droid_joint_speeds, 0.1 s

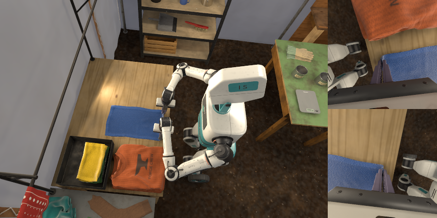R joints 52 37 -62 120 -117 106 163, 377 -143 830, 5 0 -100, -100 3 -5, 5. L joints 58 21 -69 111 -119 106 165, 381 51 830, 5 0 -100, 100 -8 5, 5. Torso joints 337. Base. Camera 417 586 2304, -2 -46 -89, -100 -6 6

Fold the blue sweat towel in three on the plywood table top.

[0.44, 0.05, -0.22, -0.05, 0.42, -0.05, 0.13, 0.96, 0.38, 0.00, -0.08, -0.14, 0.47, 0.00, 0.09, 0.96, -0.007, 0.000, 0.000, 0.00]
